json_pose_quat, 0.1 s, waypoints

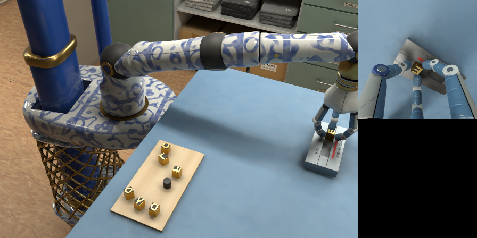R 686 -73 901, 0 -3 -100, -10 -99 2, 26, tips 0 -21 146, 17 10 147, -20 11 146. Base. Camera 504 -904 1604, -20 72 -66, 96 27 0
{"arm": {"position": [0.686, -0.073, 0.901], "rotation": [0.012, 0.999, -0.052, 0.003], "gripper": 0.026, "thumb": [0.000, -0.021, 0.146], "index": [0.017, 0.010, 0.147], "middle": [-0.020, 0.011, 0.146]}, "base": [0.000, 0.000, 0.000]}

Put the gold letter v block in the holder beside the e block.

{"arm": {"position": [0.686, -0.073, 0.913], "rotation": [0.011, 0.999, -0.052, 0.006], "gripper": 0.027, "thumb": [0.000, -0.022, 0.146], "index": [0.020, 0.011, 0.146], "middle": [-0.019, 0.011, 0.146]}}
